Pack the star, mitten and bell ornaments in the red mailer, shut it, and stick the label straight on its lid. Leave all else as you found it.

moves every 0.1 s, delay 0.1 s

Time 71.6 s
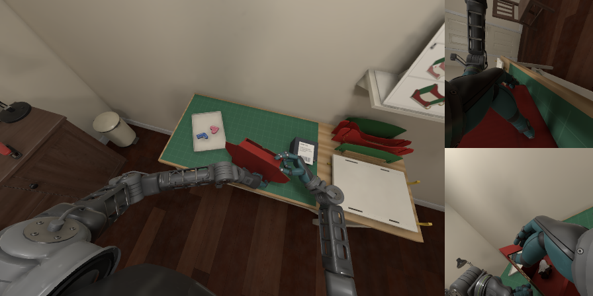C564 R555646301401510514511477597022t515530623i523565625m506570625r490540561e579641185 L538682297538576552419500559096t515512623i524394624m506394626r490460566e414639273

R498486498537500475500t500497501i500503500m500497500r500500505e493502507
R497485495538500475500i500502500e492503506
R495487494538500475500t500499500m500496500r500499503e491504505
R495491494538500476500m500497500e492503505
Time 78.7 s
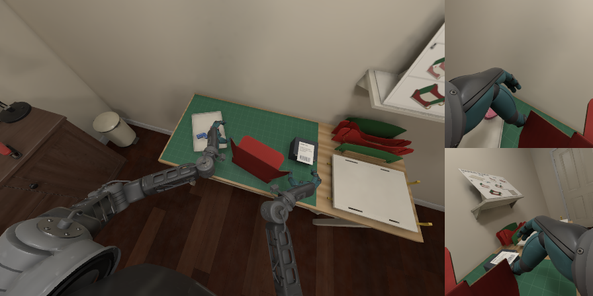C564 R582654295529544585593467485068t514507625i523590625m506590625r490540566e553650169 L505655346568544558548532419067t514492625i524410625m507410625r490460566e401640264

R496502519502493503500t503493499 L519502501498507497500t503507499
R492502519503492504500 L519502498498508496500
R491502517502492504500t501497500 L519502497497508496500
R489501516502492504500 L518501495497508497500t501502500
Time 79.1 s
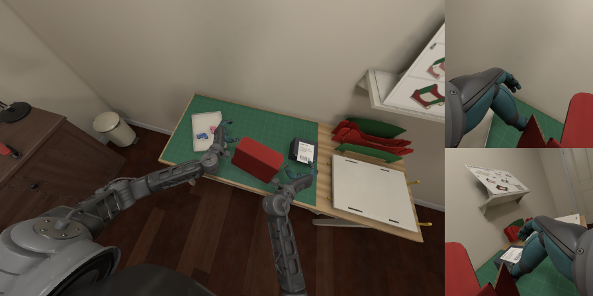C564 R580655304520543588595471493074t517500624i523590625m506590625r490540566e555650174 L514655347575543551542529414074t516499624i524410625m507410625r490460566e405640267

R488501515502492503500t500500501 L517501494498507497500t500498500
R486501514502492503500t499504500 L517501493498507497500t498496501
R486501513502493503500 L517501491498507497500e504499505
R486501511502493503500t498504500 L516501490498507497500
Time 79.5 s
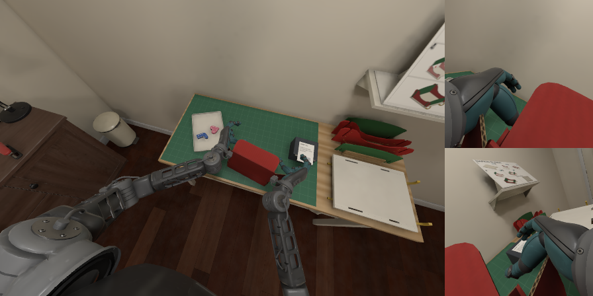C564 R574656310507541591597476503075t517500624i523590625m506590625r490540566e556650177 L522656345582541540533524409074t517499624i524410625m507410625r490460566e408640268

R486501510502493503500e505499503 L513501491498506497500
R490501505 L508501494499504498500
R496501501501499501500 L503501497t500499500
hold
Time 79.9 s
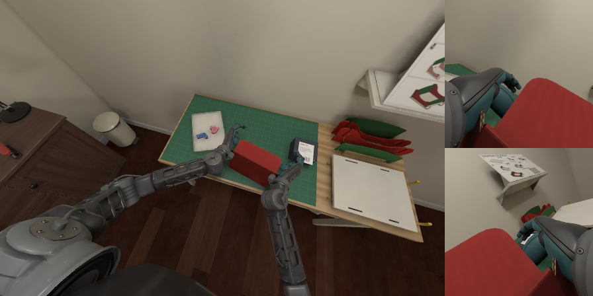C564 R569656314497539592597480512071t515503624i523590625m506590625r490540566e558650178 L528656341587538532526520405072t515498624i524410625m507410625r490460566e408640270

hold
R510500491499505497500 L487499505502494502500t499499500
R521499481498509495500 L473499511503489504500
R531498473497512494500e502499485 L460498517504485505500e486498494
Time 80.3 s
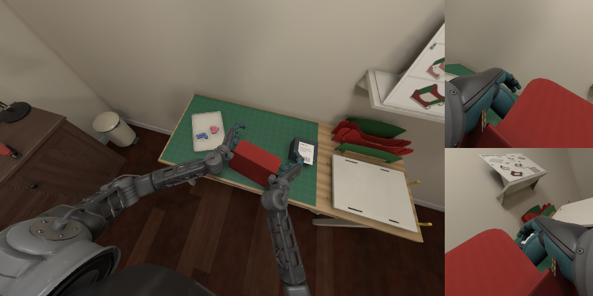C564 R570656313499539592597479510071t515504624i523590625m506590625r490540566e558650177 L526656342586539534527521406071t515497624i524410625m507410625r490460566e408640269

R537497469497514493500e504498483 L454496520505483505500e485497494
R539496469497514493500e504498484 L453496522506482506500e487498494
R533497470497513493500e502498485 L457497517505483505500t500501500e489499494
R513496472499508496500 L468497500503489502500
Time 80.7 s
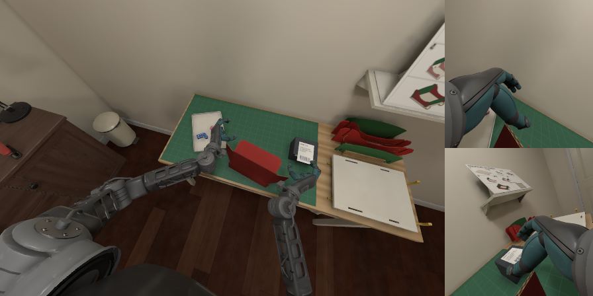C564 R585655301519542589595470493071t515504624i523590625m506590625r490540566e559649170 L507655350572542555546530417071t515496624i524410625m507410625r490460566e402639266

R492494473501503499500 L477495481
R478494468502501500500 L480493467501499498500
R472493465503501500500e489495468 L479492460502499497500e473493480
R467493467504501500500e488494470 L484492457501500496500e475493480
